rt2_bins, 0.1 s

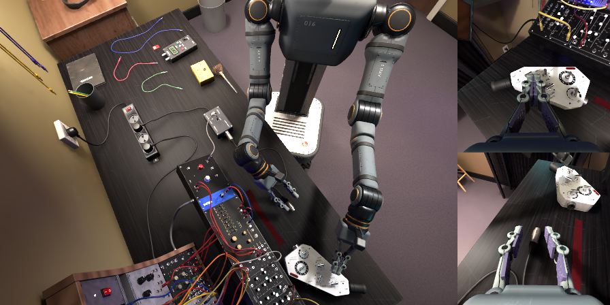R 652 14 50, 36 75 -56, 90 -43 0, 44. L 829 181 82, 84 -11 -53, -12 -99 0, 0. Camera 871 -81 920, -37 -16 -92, -25 97 -7

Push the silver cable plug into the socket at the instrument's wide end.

0 129 128 124 128 128 128 149 128 128 128 128 128 128 254
